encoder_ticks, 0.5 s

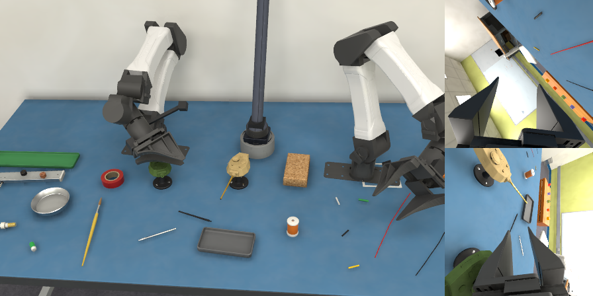R joints -3 -55 160 34 44 60, 213 -159 110, 49 69 -53, 44 33 84, 34. L joints -53 -19 142 38 20 -26, 293 352 115, 81 -48 -32, 17 73 -66, 75. Camera 1135 231 897, -76 -23 -61, -24 97 -6
2017,1422,3870,2440,2551,2726,34,1449,1832,3668,2478,2275,1751,75

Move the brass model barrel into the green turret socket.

2303,1458,3870,2307,2712,2745,35,1449,1832,3668,2478,2275,1751,75
